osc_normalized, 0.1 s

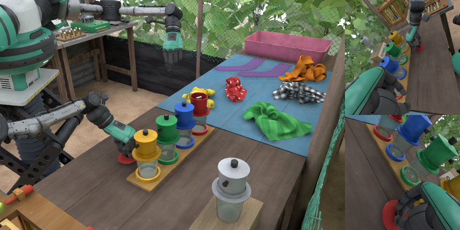R 388 -136 32, -1 -1 -100, 100 -1 -1, 8, tips 15 34 124, 24 56 125, 6 57 125, -10 40 61, -20 39 55. L 507 196 221, 0 0 -100, 0 100 0, 5, tips 15 -32 124, 15 -61 125, 6 -44 74, -10 -40 66, -21 -39 60. Base. Camera 611 -924 649, -7 86 -51, 100 7 -1

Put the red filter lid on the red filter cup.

[0.018, 0.062, 0.076, 0.000, 0.000, 0.026, 1.00, 0.000, 0.000, 0.000, 0.000, 0.000, 0.000, 0.000, 0.000, 0.000, 0.000, 0.000, -0.006, 0.000, 0.000, 0.000, 0.000, 0.000, 0.000, 0.000, 0.000, 0.000, 0.89, 0.000, 0.000, 0.000, 0.000, 0.000, 0.000, 0.000, 0.000, 0.000, 0.000, 0.000, 0.000, 0.000, 0.000, 0.000, 0.000, 0.000, 0.000]
